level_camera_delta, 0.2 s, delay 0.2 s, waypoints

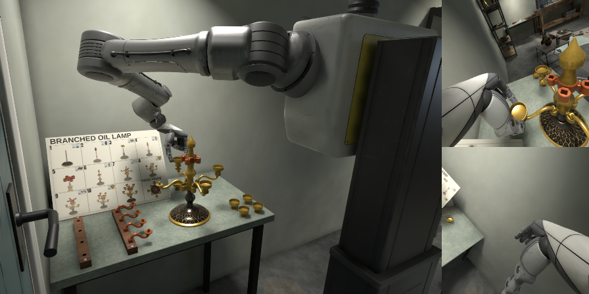R 248 55 1238, 6 100 3, -69 2 72, 104, tips 9 -10 133, 25 112 135, 7 113 135, -11 113 131. L -148 349 1010, 13 97 -20, -79 -2 -61, 25, tips 14 -20 134, 16 -74 135, 7 -49 67, -12 -46 60. Base. Camera 543, 1 28 96, 100 -5 0

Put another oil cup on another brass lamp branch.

R500500500t500500500i500500500r500500500 L500510500501500501484t501487498i502513497m500501501r500500500 B500500500
